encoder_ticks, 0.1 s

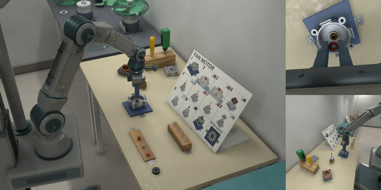R joints -21 24 9 109 -5 48 41, 477 218 94, 0 0 -100, -17 -99 0, 18. Torso joints 403. Base. Camera 184 -1167 1112, 18 79 -59, 97 -23 -1
1813,2321,2146,3285,1995,2591,2518,18,403,0,0,2048

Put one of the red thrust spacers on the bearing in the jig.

1813,2324,2145,3286,1994,2586,2518,0,403,0,0,2048
